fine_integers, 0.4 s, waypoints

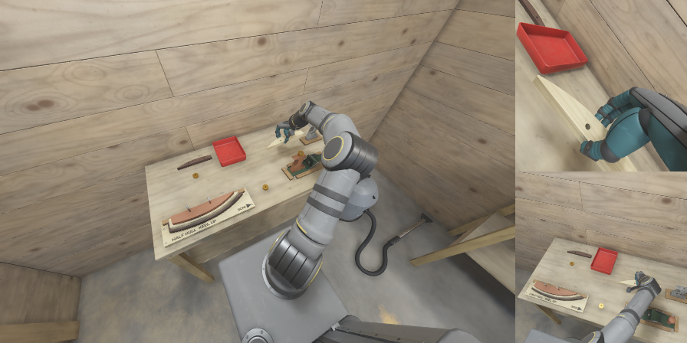R 531 -264 1018, 1 0 -100, 98 22 1, 28, tips 13 16 104, 18 57 105, 4 57 105. Base. Camera 8 124 1554, 57 -28 -77, -44 -90 0
53106,-26415,101783,19601,24473,28,2780,1302,1629,10441,1813,5657,10497,401,5681,10523,0,0,0

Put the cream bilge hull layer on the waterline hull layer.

50549,-19246,102892,12962,28615,-3,1310,1495,3328,10041,1752,4612,10212,411,4912,10243,0,2,0
